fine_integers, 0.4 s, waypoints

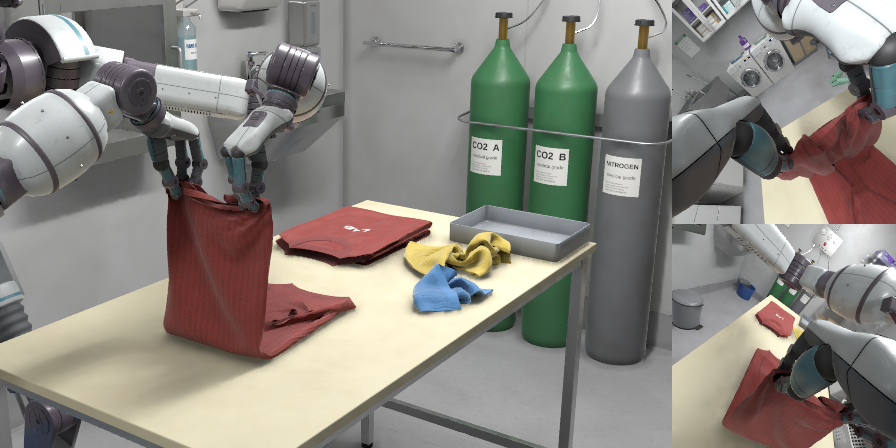R 531 107 301, 2 12 -99, -4 99 12, 1, tips 21 45 154, 30 67 155, 6 65 154. L 697 112 301, 2 -1 -100, -4 100 -1, 1, tips 21 -41 154, 30 -61 155, 6 -62 156. Base. Camera 1805 -1142 764, -56 77 -29, 81 59 0
53073,10732,30130,-577,31150,1856,52,2139,4516,15364,2962,6677,15500,558,6539,15417,69696,11199,30149,-562,31213,-91,54,2119,-4085,15389,2970,-6144,15453,605,-6213,15550,0,0,0

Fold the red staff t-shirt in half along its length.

52369,17618,29153,-667,31167,-300,0,2262,6177,14810,2917,5615,15106,641,6113,15166,69111,18072,29032,-565,31178,-1866,0,2313,-5895,14876,2932,-5136,15098,659,-5626,15219,-8,0,-3
